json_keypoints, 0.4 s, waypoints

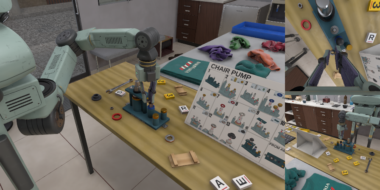R 602 -104 138, 0 0 -100, 89 -46 0, 15. Base. Camera 107 -588 598, 58 61 -54, 71 -70 -2
{"arm": {"points": [602.2, -104.2, 257.7, 586.2, -96.0, 137.7, 617.8, -112.3, 137.6]}, "base": [0.0, 0.0, 0.000]}

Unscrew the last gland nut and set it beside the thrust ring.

{"arm": {"points": [574.8, -147.4, 224.0, 564.9, -134.4, 104.0, 584.3, -160.6, 104.0]}, "base": [0.1, 0.1, 0.000]}
